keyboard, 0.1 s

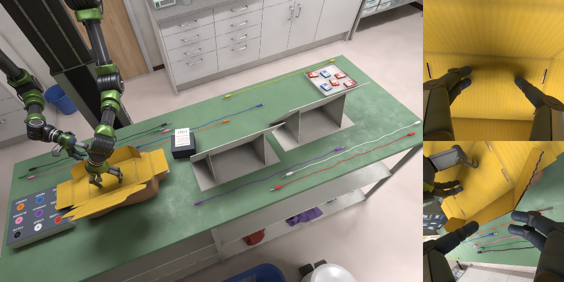R -669 916 617, 49 85 -18, -85 51 13, 47, tips 0 -32 130, 12 35 132, -12 30 131. L -562 974 507, 5 99 -12, -95 1 -31, 75, tips 0 46 145, 12 -45 147, -12 -47 145. Base. Camera 1078, -8 81 59, 100 9 0

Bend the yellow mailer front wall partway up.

R> x2 index 0 -2 -1 L> x1
